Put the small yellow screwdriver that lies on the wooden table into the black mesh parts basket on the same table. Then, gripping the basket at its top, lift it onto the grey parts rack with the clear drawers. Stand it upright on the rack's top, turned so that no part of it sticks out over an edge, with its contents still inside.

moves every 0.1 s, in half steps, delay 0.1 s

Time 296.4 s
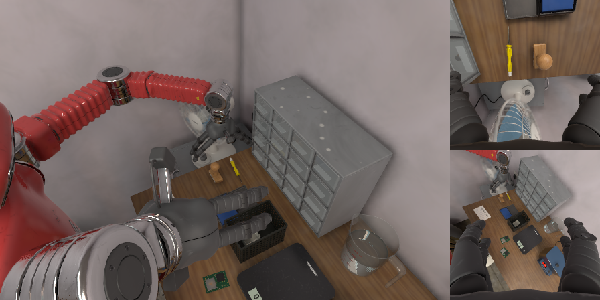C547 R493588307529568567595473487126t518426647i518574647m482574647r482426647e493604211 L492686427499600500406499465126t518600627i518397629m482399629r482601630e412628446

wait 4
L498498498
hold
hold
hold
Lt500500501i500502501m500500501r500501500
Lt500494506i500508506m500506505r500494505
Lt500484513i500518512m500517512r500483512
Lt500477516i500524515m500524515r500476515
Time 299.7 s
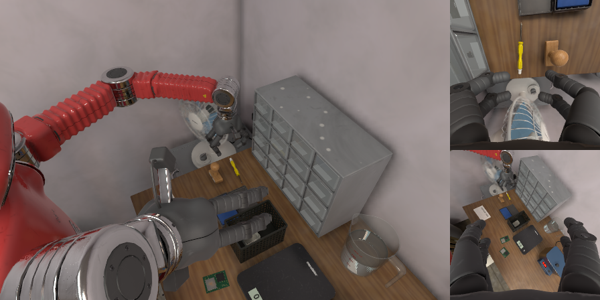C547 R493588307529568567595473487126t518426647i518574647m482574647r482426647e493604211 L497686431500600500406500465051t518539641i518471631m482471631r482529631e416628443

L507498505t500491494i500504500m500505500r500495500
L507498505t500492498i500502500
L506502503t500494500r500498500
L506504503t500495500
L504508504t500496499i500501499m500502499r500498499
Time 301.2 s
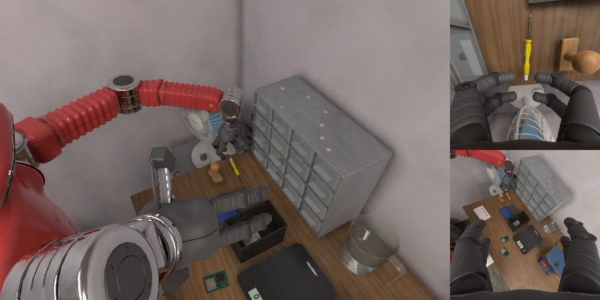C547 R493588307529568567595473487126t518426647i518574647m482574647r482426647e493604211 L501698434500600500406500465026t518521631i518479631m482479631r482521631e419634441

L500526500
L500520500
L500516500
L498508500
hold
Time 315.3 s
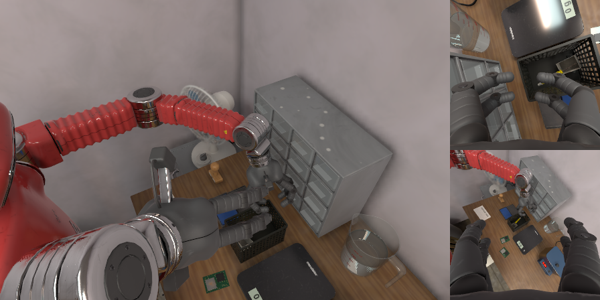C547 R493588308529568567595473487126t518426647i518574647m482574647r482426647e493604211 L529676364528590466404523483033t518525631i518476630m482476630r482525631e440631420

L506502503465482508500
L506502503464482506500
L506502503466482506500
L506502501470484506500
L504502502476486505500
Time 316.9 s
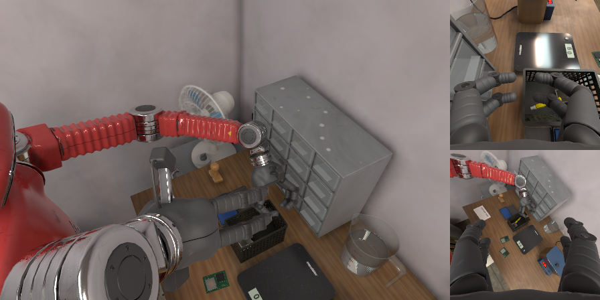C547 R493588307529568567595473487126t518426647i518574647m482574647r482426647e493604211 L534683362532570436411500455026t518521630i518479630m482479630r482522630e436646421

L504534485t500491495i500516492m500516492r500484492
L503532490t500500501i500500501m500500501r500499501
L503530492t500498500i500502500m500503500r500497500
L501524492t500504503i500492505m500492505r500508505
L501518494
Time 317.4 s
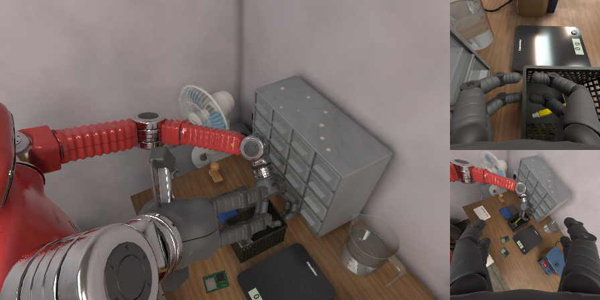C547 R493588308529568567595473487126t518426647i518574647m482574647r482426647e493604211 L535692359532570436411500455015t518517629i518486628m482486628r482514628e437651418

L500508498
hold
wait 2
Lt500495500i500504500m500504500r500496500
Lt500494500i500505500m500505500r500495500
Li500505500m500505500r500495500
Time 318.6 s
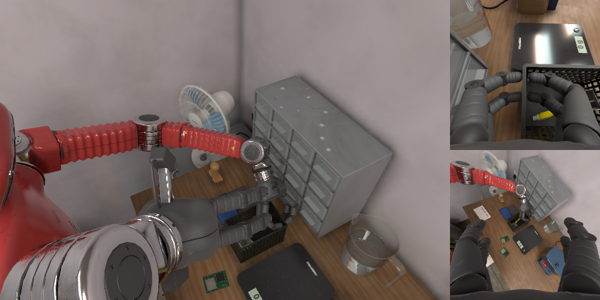C547 R493588307529568567595473487126t518426647i518574647m482574647r482426647e493604211 L535694358532570437411500455006t518512630i518489631m482489631r482511631e437652417

Lt500496500i500505500m500505500r500495500
L498498498t500496500i500501500m500502500r500499500
Lt500498498i500505497m500505497r500495497
Lt500493494i500514490m500514490r500486490
Lt500488490i500522483m500522483r500478483
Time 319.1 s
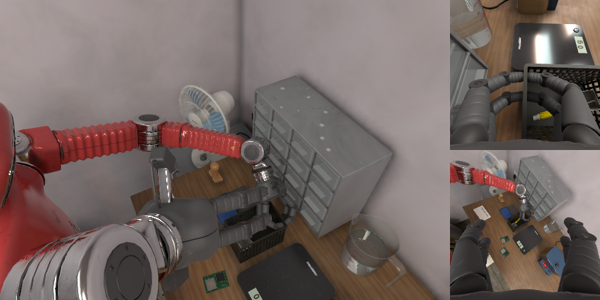C547 R493588307529568567595473487126t518426647i518574647m482574647r482426647e493604211 L535694358532570437411500455000t518508631i518493631m482493631r482508631e437652417

Lt500486490i500523482m500523482r500476482
Lt500486490
hold
hold
L500480500
L498462502500498500500
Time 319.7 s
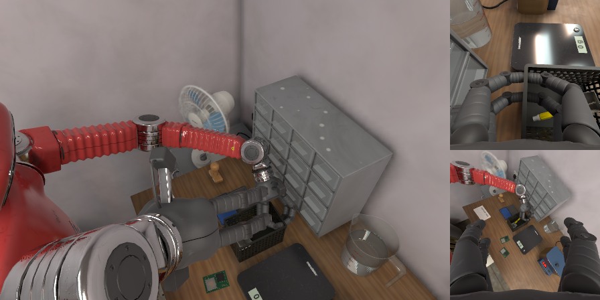C547 R493588307529568567595473487126t518426647i518574647m482574647r482426647e493604211 L535695358532570437411500455000t518507630i518494630m482494630r482507630e437652417

L497442506500492500500
L493434511500484500500
L494422517500474500500
L493414523500466502500
L491404529500462500500
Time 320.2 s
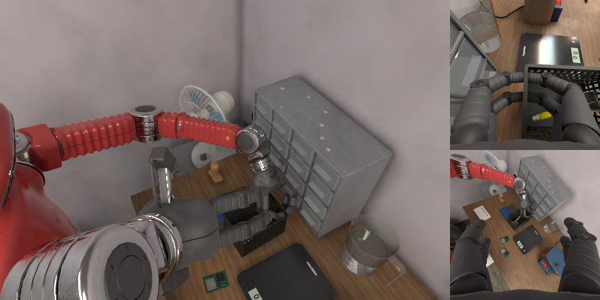C547 R493588308529568567595473487126t518426647i518574647m482574647r482426647e493604211 L535682360538570440416500446000t518507630i518494630m482493630r482507631e435646423

L489406527500462500500
L489406527500460500500
L489404527498460502500
L487402528498460502500
L487402528500460500500
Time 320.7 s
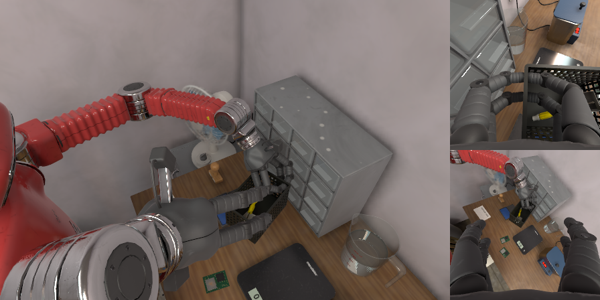C547 R493588307529568567595473487126t518426647i518574647m482574647r482426647e493604211 L533658368556571457439500420000t518507630i518494630m482493630r482507631e430632432

L487404528500460500500
L487402528500460500500
L487400528500460500500
L487406528500460502500
L490404531500460500500
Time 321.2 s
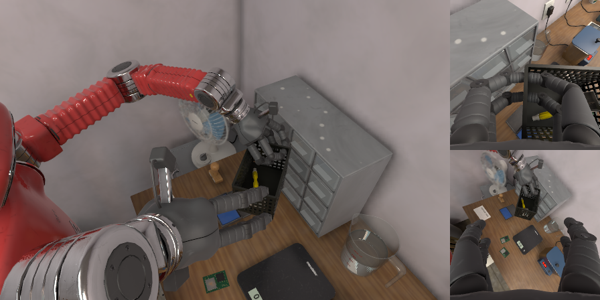C547 R493588308529568567595473487126t518426647i518574647m482574647r482426647e493604211 L531634376568570479470500404000t518507630i518494630m482493630r482507631e427616434

L494410537500460500500
L500420548500460500500
L509430563500460502500
L522448580500462500500
L531464593500462500500
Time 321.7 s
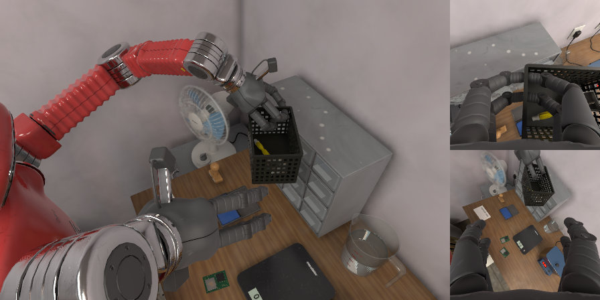C547 R493588307529568567595473487126t518426647i518574647m482574647r482426647e493604211 L531613389571571504505500400000t518507630i518494630m482493630r482507631e427602431

L538482604500466500500
L541492606502470500500
L542498604502472500500
L544500602502474500500
L541506588500480500500
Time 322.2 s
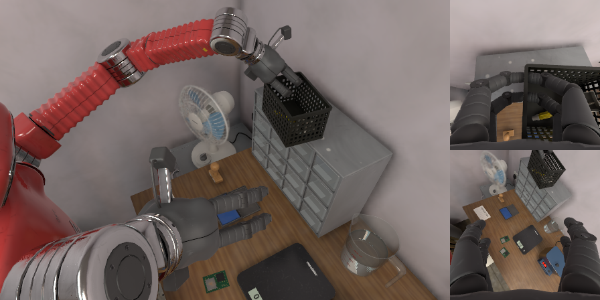C547 R493588308529568567595473487126t518426647i518574647m482574647r482426647e493604211 L541609415566571524534500406000t518507630i518494630m482493630r482507631e430598426

L537512578500486498500
L534516566502492498500
L531518557
L523514544
L515510526
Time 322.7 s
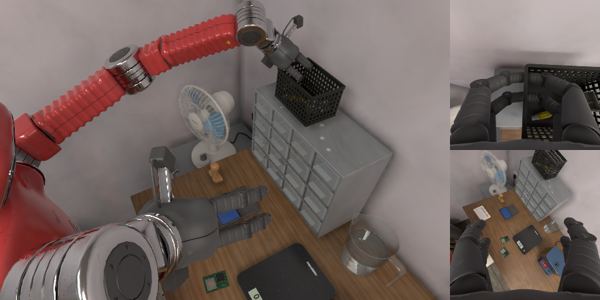C547 R493588308529568567595473487126t518426647i518574647m482574647r482426647e493604211 L550613435563571532545500411000t518507630i518494630m482493630r482507631e437600419

L505502511
hold
L498496500
hold
hold
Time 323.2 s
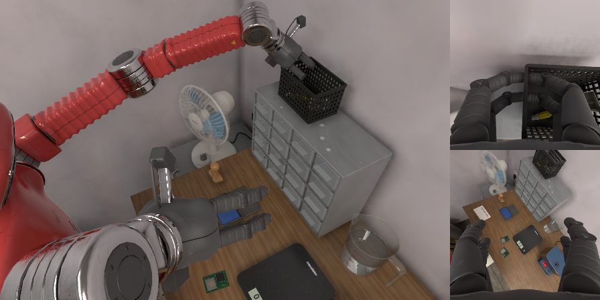C547 R493588308529568567595473487126t518426647i518574647m482574647r482426647e493604211 L553615439563571532544501410000t518507630i518494630m482493630r482507631e438601417

L500500498500498498500
L500502498
L498506498498498500500
L498504500
L498504498500498500500
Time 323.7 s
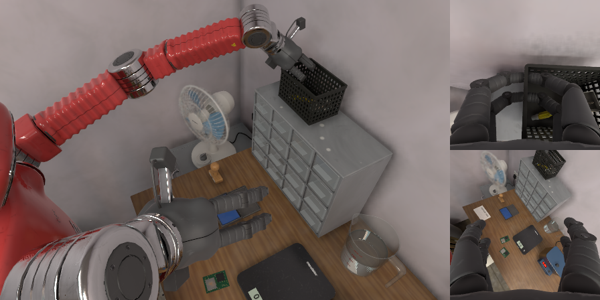C547 R493588308529568567595473487126t518426647i518574647m482574647r482426647e493604211 L553616439563571532546500411000t518507630i518494630m482493630r482507631e438601418

L498504498
L496506498500498500500
L498506500
L498506498
L498506498
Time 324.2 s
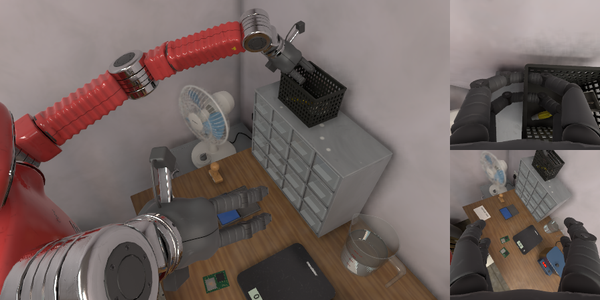C547 R493588308529568567595473487126t518426647i518574647m482574647r482426647e493604211 L553618439562571533547500412000t518507630i518494630m482493630r482507631e438602418

L498506500
L498506500
L498508498
L498496498
hold
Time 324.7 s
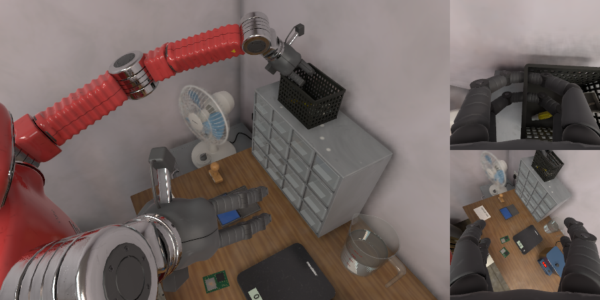C547 R492588307529568567595473487126t518426647i518574647m482574647r482426647e493604211 L553620439563570533547500412000t518507630i518494630m482493630r482507631e438603419

hold
hold
hold
hold
Lt500491494i500515490m500517489r500483489
Lt500498499i500504498m500505498r500495498
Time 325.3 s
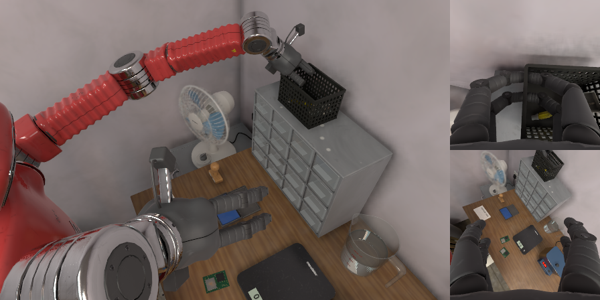C547 R493588307529568567595473487126t518426647i518574647m482574647r482426647e493604211 L553620439563571533547500412000t518507630i518494630m482493630r482507631e438603419

Lt500501500i500500501m500500501r500500501
Li500499500m500499500r500501500
Lt500501499
Lt500501499i500499499m500499499r500501499
Lt500504499i500496499m500496499r500504499
Lt500508500i500490499m500491499r500509499
Lt500510501i500488500m500489500r500511500
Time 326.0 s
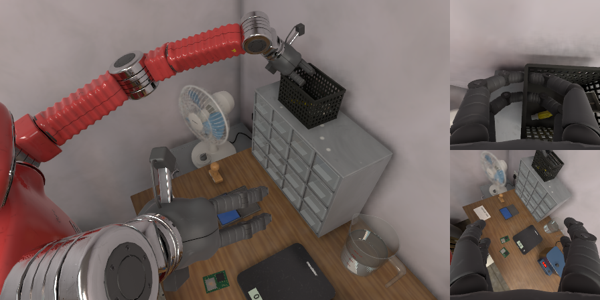C547 R493588308529568567595473487126t518426647i518574647m482574647r482426647e493604211 L553620439562571533547500412003t518510629i518492630m482491631r482509631e438603419

Lt500509501i500490500m500490500r500510500
Lt500504501i500494501
Lm500497500
Lr500501500
hold
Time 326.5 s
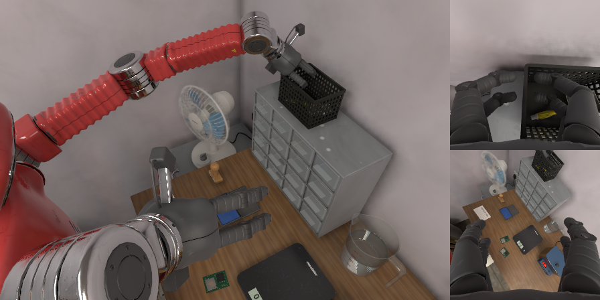C547 R493588308529568567595473487126t518426647i518574647m482574647r482426647e493604211 L553620439562571533547500412026t518521631i518479631m482479630r482522630e438603419

L496490498
L491474495
L483454492
L476440487
L466438482
L448446472
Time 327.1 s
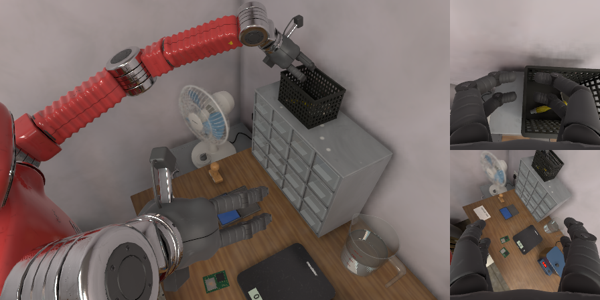C547 R493588307529568567595473487126t518426647i518574647m482574647r482426647e493604211 L550613437563571533547500412026t518521631i518479631m482479630r482521630e436599419

L429460464
L414468458
L414474456
L420478455
L433482462
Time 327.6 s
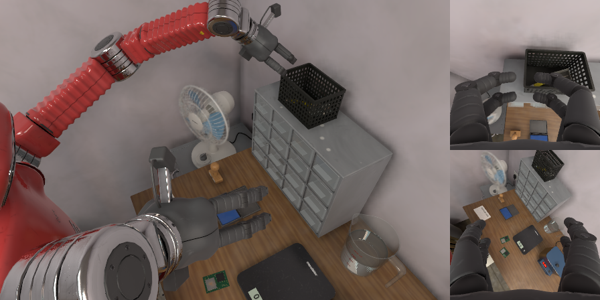C547 R493588308529568567595473487126t518426647i518574647m482574647r482426647e493604211 L533603429563570533547500412026t518521631i518479631m482479630r482521630e425595431

L451486474
L468490482
L483496492
L494498497
hold
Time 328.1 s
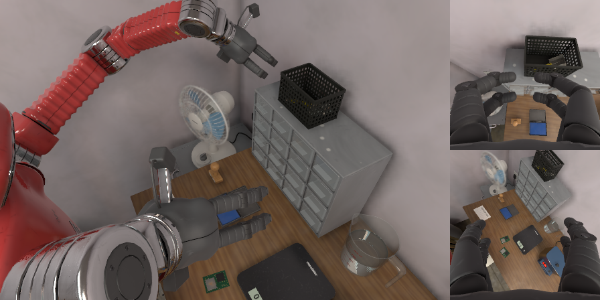C547 R493588307529568567595473487126t518426647i518574647m482574647r482426647e493604211 L522600423563570533547500412026t518521631i518479631m482479630r482521630e418594435

L500496498
hold
hold
hold
hold
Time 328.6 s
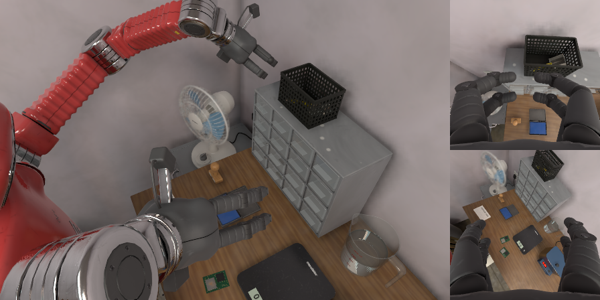C547 R493588307529568567595473487126t518426647i518574647m482574647r482426647e493604211 L522600422563571533547500412026t518521631i518479631m482479630r482521630e418594435

hold
hold
hold
hold
hold
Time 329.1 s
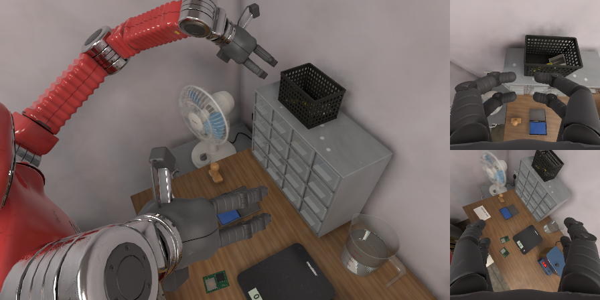C547 R493588307529568567595473487126t518426647i518574647m482574647r482426647e493604211 L522600422563571533547500412026t518521631i518479631m482479630r482521630e418594435

hold
hold
hold
hold
hold
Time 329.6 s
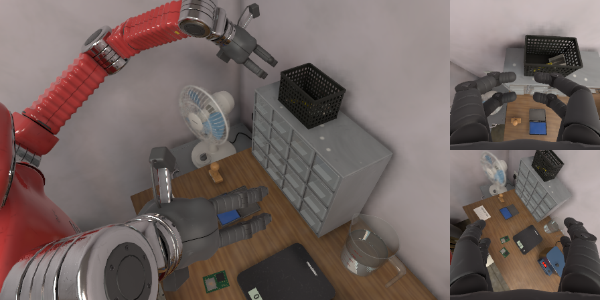C547 R493588307529568567595473487126t518426647i518574647m482574647r482426647e493604211 L522600422563571533547500412026t518521631i518479631m482479630r482521630e418594435

done
